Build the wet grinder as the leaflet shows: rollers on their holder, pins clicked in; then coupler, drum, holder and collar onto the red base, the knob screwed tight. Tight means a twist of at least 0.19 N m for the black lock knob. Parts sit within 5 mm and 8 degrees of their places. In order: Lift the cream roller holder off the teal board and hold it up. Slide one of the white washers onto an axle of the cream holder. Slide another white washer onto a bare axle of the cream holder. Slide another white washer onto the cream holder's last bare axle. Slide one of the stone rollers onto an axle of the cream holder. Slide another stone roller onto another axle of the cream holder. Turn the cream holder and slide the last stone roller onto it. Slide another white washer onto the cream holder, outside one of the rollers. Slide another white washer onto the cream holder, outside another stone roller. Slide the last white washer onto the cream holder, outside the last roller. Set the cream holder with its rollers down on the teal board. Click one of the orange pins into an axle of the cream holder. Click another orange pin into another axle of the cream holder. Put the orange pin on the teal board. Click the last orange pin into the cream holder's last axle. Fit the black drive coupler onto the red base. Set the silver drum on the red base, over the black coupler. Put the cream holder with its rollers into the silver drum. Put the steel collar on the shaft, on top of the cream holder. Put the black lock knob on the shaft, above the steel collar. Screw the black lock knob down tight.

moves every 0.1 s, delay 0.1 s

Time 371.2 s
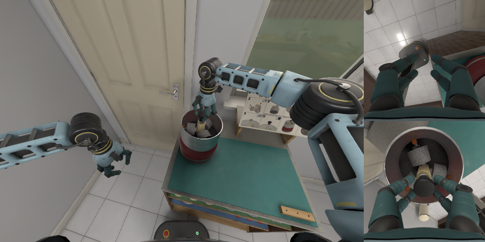C547 R524604354501600500565499424035t518474631i519525631m481526631r481474631e576544298 L437618297500600500549499587026t518521631i519479631m481479631r481521631e375554253

R501499499500426501500
R501499498500426500500
R501499498500426500500
R501500499500427500500
R501500499500427500500
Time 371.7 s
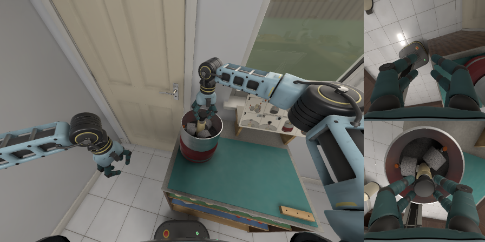C547 R524604354501600500596499526035t518474631i519525631m481526631r481474631e576547298 L437618297500600500549500587026t518521631i519479631m481479631r481521631e375554253

R501499499500427500500
R501500499500427500500e499501500
R501500498500427500500
R501499499499427500500
R501499499499426500500t500505500i500496500m500494500r500506500
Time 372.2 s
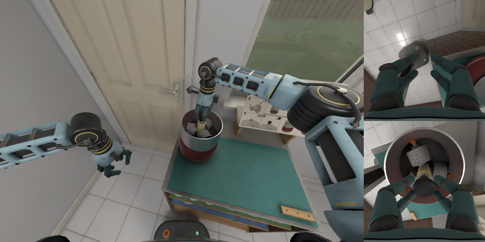C547 R524604354501600501538499593035t518474631i519525631m481526631r481474631e576547298 L437618297500600500549500587026t518521631i519479631m481479631r481521631e375554253

R501499499499426500500
R501500498500430501500t500505500i500496501r500506500
R501500498500449501500t500501500i500496501m500496500r500504500
Rt500502499i500497499m500496499r500505498
Rt500505498i500492497m500491497r500510497
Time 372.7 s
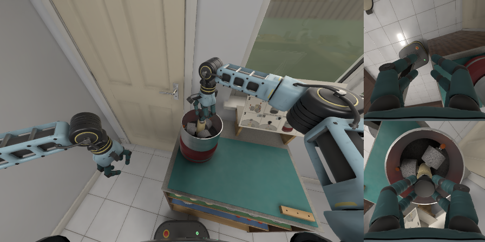C547 R524604354500600500451500587027t518478631i519522632m481521632r481479632e577548298 L437618297500600500549499587026t518521631i519479631m481479631r481521631e375554253

Rt500509497i500487495m500486495r500514495
R501499499
Rm500488496
Rt500507498
R501499499500512500500t500504499i500493498m500492498r500508498
R501499499500534500500
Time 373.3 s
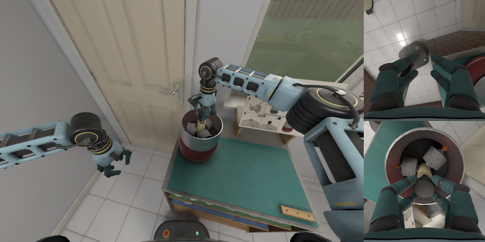C547 R524604354500600500446500584024t519480630i519520631m481520631r481480631e577548298 L437618297500600500549500587026t518521631i519479631m481479631r481521631e375554253

R501499499500554500500
R501499499500566500500m500491497r500509497e498495500
R501499499501571500500t500506498i500491497m500490496r500511496
R501499499501573500500t500507498i500490497m500489496r500512496
R501499499501573500500i500489496m500488496
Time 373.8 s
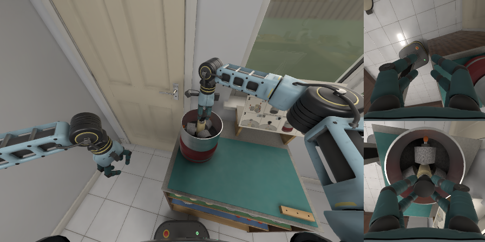C547 R524604354500600500520500598024t519480630i519520630m481519631r481480631e576548298 L437618297500600500549500587026t518521631i519479631m481479631r481521631e375554253

R501499499500573500500r500512496
R501499499500574500500
R501499499500574500500
R501499499501574500500
R501499499501573500500
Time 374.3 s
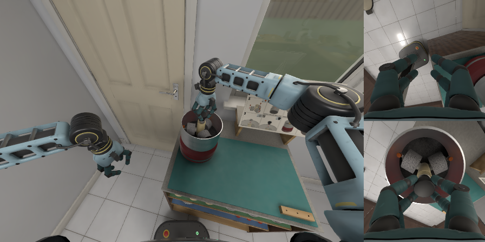C547 R524605354500600500594500534023t519480630i519520630m481519631r481480631e576547298 L437618297500600500549500587026t518521631i519479631m481479631r481521631e375554254

R501499499500573500500e497494500
R501499499500573500500
R501499499500574499500
R501499499500574499500
R501499499500574499500
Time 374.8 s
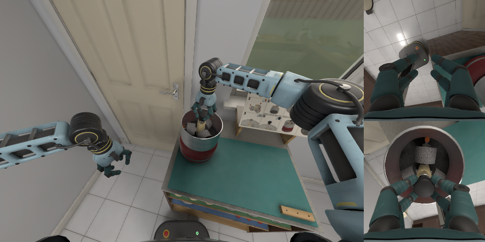C547 R524604354500600500571500430023t519480630i519520630m481519631r481480631e576544298 L437618297500600500549500587026t518521631i519479631m481479631r481521631e375554253

R501499499501573500500
R501499499501573500500
R501499499500573500500
R501499499500574500500
R501499499500574500500
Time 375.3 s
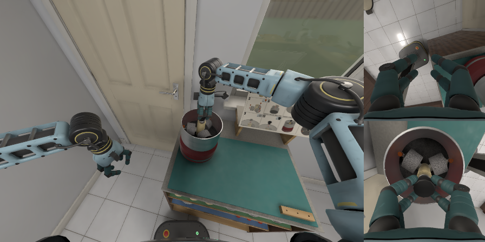C547 R524604354500600500478500403023t519480630i519520630m481519631r481481631e576543298 L437618297500600500549500587026t518521631i519479631m481479631r481521631e375554253

R502499499500574500500e497495500
R502499499500573500500
R501499499500573500500
R501499499500573500500
R501499499500574500500t500503499i500494498m500494498r500506498
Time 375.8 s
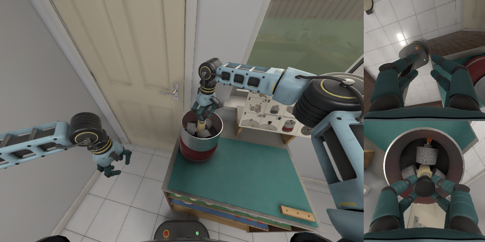C547 R524605354500600500405501468023t519480630i519520630m481519631r481481631e575541297 L437618297500600500549500587026t518521631i519479631m481479631r481521631e375554253

R501499499500574500500t499500500i500501500m500501500r500501500
R501499499500549500500t500498500i500502500m500502500r500498500
R501499499500506500500t500496500i500504500m500504500r500496500e497497500
R501499499500465500500r500496500
R501500498500441500500
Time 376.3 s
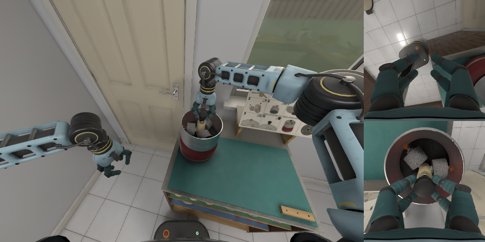C547 R524604355501600500402501520030t519477631i519523630m481522631r481478631e575540297 L437618297500600500549500587026t518521631i519479631m481479631r481521631e375554253

R501500498500431500500m500502500r500497500
R501500498500428500500t500499500i500501500m500502500
R501499498500427500500t500499500
R501499498499427500500t500498500
R501499499500426500500i500501500m500501500
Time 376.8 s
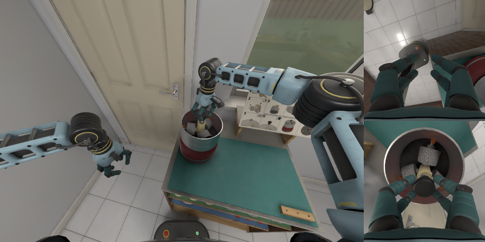C547 R524604354501600500434501425034t519475630i519525630m481525631r481474631e575542297 L437618297500600500549500587026t518521631i519479631m481479631r481521631e375554253

R501500499500426500500i500501501
R501500499500426500500
R501500499500427500500
R501499498500427500500
R501500498500427500500t499500501
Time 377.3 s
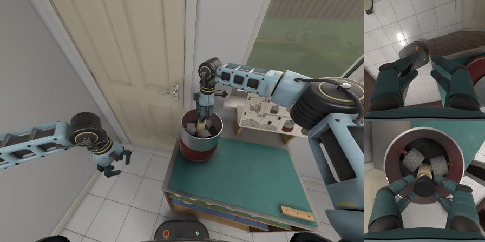C547 R524604354501600500520500402036t519474631i519526631m481526631r481474631e576544298 L437618297500600500549500587026t518521631i519479631m481479631r481521631e375554253

R501499499500427500500e498501501
R501499499500427500500
R501499499500426500500
R501499498500426500500
R501500498499426500500
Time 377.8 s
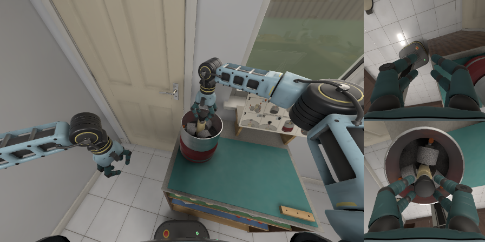C547 R524604354501600500594500466036t518474631i519526631m481526631r481474631e576545298 L437618297500600500549500587026t518521631i519479631m481479631r481521631e375554253

R501500499499427500500
R501500499500427501500
R501500499500427501500
R501499498500427501500
R501499499500427500500
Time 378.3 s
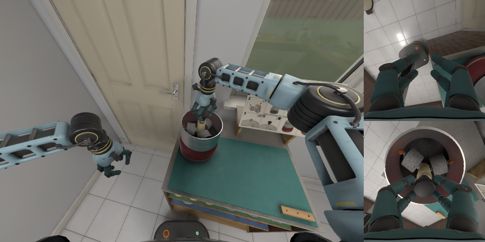C547 R524604354500600500571500570036t518474631i519526631m481526631r481474631e577547298 L437618297500600500549500587026t518521631i519479631m481479631r481521631e375554253

R502500499500427500500
R501500499500426500500
R501499499500426500500t500506500i500494500m500496500r500505500
R501499499500426500500e497499501
R501499498500439500500t500506500m500496500r500505500
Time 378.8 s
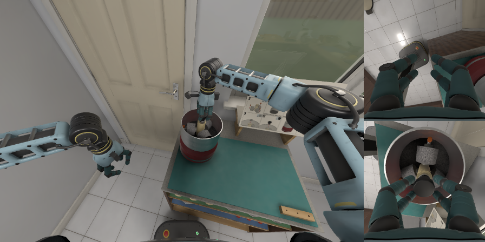C547 R524604354500600500477500597029t518477632i519523631m481524631r481477631e577548298 L437618297500600500549500587026t518521631i519479631m481479631r481521631e375554253

R501500498500461500500t500500499i500496499m500496500r500504500
Rt500502499m500498500r500503499
Rt500505498i500492497m500494498r500508497
Rt500508498i500490497m500492498r500510497
R501499499500499500500
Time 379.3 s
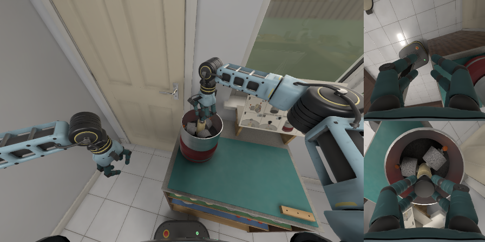C547 R524604354500600500446500584024t519480631i519520631m481521631r481480631e577548298 L437617297500600500549499587026t518521631i519479631m481479631r481521631e375554253

Rr500508498
Rt500505499m500493498
R501499499500504500500t500506498i500489497m500491497r500509497
R501499499500523500500t500507498i500488496m500490497r500511497
R501499499500545500500i500490497m500492497r500509497
R501499499500561500500t500505499i500492498m500493498r500508498
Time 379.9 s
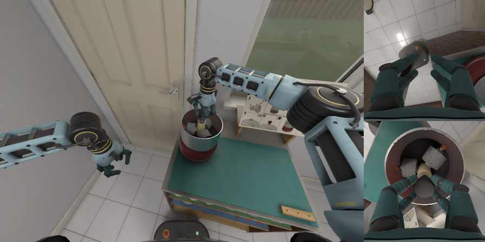C547 R524604354500600500463500593023t519480631i519520631m481520630r481480631e576547298 L437617297500600500549500587026t518521631i519479631m481479631r481521631e375554253

R501499499500569500500t500506498i500490497m500492497r500509497
R501499499501572500500t500507498i500489496m500491497r500511496
R501499499501573500500t499508498i500487496m500489497r500512496
R501499499501574500500
R501499499500574500500
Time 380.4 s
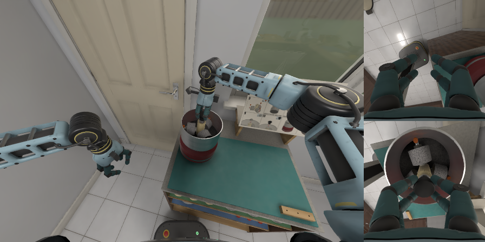C547 R524604354500600500557500582022t519481631i519519631m481520630r481480631e576547298 L437617297500600500549500587026t518521631i519479631m481479631r481521631e375554253

R501499499500574500500i500488496
R501499499500573500500e498495500
R501499498501573500500
R501499498501573500500
R501500499501574500500
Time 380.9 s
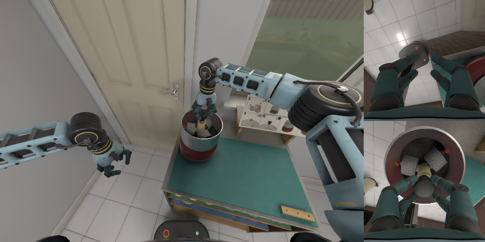C547 R524605354500600500600500504022t518481631i519519631m481520631r481480631e576546298 L437618297500600500549500587026t518521631i519479631m481479631r481521631e375554253

R501499499500574500500
R501499499500574500500
R501499499500573500500
R501499499500573500500
R501499499500573500500e496493500
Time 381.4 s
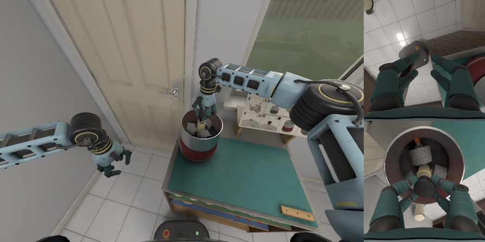C547 R524605354500600500547500412022t518481631i519519631m481520631r481480631e576545298 L437618297500600500549500587026t518521631i519479631m481479631r481521631e375554253

R501499499500574500500
R501499499500574500500
R501499499500574500500
R501500499500573500500
R501500499500573500500
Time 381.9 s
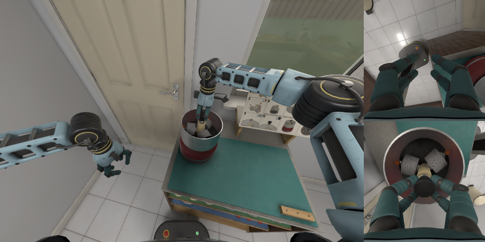C547 R524605354500600500458500409022t518481631i519519631m481520631r481480631e576543298 L437618297500600500549500587026t518521631i519479631m481479631r481521631e375554253

R501500499500573500500
R501499499500574500500
R501499499500574500500t500506498i500491497m500491497r500509497
R501499499500574500500t500502499i500497499m500497499r500503499
R501499499500566500500t500499500i500501500m500501500r500499500
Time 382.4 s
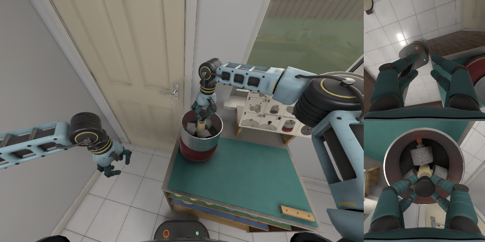C547 R524605354500600500401500488023t519481631i519520631m481520631r481480631e575541298 L437618297500600500549500587026t518521631i519479631m481479631r481521631e375554254

R501499499500528500500t500497500i500503500m500503500r500497500
R501499499500484500500t500495500i500505500m500505500r500495500
R501500499500451500500
R501500499500435500500m500502500e499503501
R501500499500429500500t500498500
